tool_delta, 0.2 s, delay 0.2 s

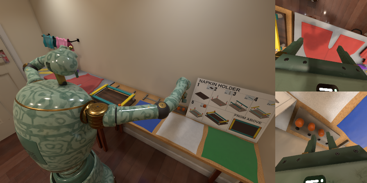R 288 631 739, -6 98 17, -95 0 -32, 33. L -574 497 980, 0 100 0, -88 0 47, 110. Base. Camera 687, 0 57 82, 100 0 0

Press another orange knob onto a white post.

R500500525500500500500 L500500500
